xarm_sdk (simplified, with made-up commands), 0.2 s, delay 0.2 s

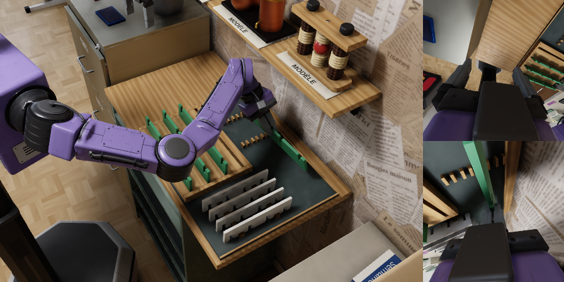R 609 -471 101, 20 -48 -85, 93 -18 32, 8. L 537 40 284, 0 0 -100, 0 -100 0, 94. Base. Camera -134 -987 1019, 47 49 -74, 72 -69 0
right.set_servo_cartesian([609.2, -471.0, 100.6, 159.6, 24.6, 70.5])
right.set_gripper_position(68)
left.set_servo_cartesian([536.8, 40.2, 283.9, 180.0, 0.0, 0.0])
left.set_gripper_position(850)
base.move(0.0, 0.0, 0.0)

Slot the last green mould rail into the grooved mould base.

right.set_servo_cartesian([567.7, -410.0, 151.2, 167.4, 23.7, 72.8])
right.set_gripper_position(3)
left.set_servo_cartesian([536.7, 40.2, 283.8, 179.9, 0.0, 0.0])
base.move(-0.2, 0.0, 0.0)
